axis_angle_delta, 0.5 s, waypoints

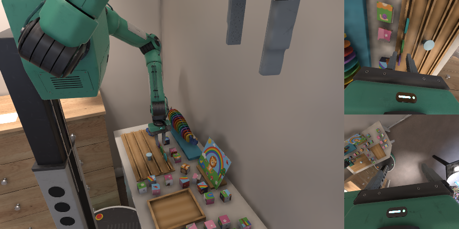R 420 -551 800, 0 0 -100, 0 -100 0, 110. L 329 214 77, 0 0 -100, -96 -26 0, 26. Base. Camera 292 -847 889, 8 85 -52, 99 -11 -2

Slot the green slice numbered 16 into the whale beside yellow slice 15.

right position: 0.0 0.0 0.0
left position: 0.0 0.1 -2.9; rotation: 0.01 -0.02 1.00 0.1
base: 0.0 0.0 0.0
